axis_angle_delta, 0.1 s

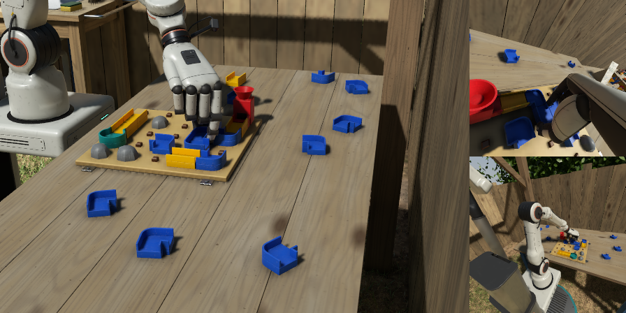R 555 -106 43, 1 0 -100, 69 -72 1, 29, tips 22 32 176, 21 99 178, 9 64 89, -14 61 80, -31 59 72. Base. Camera 970 -1284 545, -26 87 -42, 96 28 -1

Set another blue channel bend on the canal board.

position: 0.0 0.0 -0.1; gripper: 3.4; thumb: 0.0 -0.4 0.0; index: 0.0 0.4 0.0; middle: 0.0 -0.1 0.0; ring: 0.0 0.0 0.0; little: 0.1 0.0 0.0
base: 0.0 0.0 0.0
